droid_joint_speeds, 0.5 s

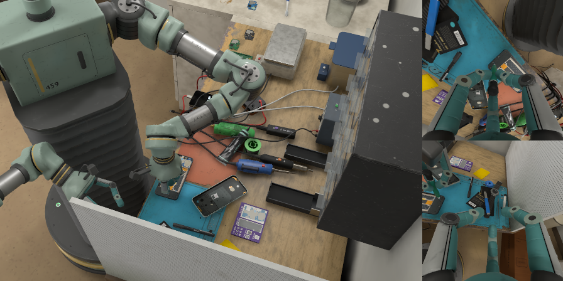R joints 78 31 -127 142 15 -94 -131, 411 -30 141, 71 50 -50, 49 -86 -15, 36, tips 0 -26 146, 23 13 147, -22 12 146. L joints 75 38 -95 125 105 -103 147, 380 145 93, 0 0 -100, -89 -46 0, 6, tips 0 14 146, 9 -4 147, -8 -3 146. Torso joints 377. Base. Camera 1015 -79 1259, -50 29 -82, 48 87 1

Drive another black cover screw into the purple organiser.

[0.00, 0.00, 0.00, 0.00, 0.00, -0.01, 0.00, 0.75, 0.000, 0.000, 0.000, 0.000, 0.000, 0.000, 0.000, 0.000, 0.000, 0.02, 0.00, 0.00, 0.02, 0.03, -0.01, 0.07, 0.88, 0.000, 0.014, 0.013, 0.020, -0.008, 0.024, -0.020, -0.008, 0.024, 0.000, 0.000, 0.000, 0.000]
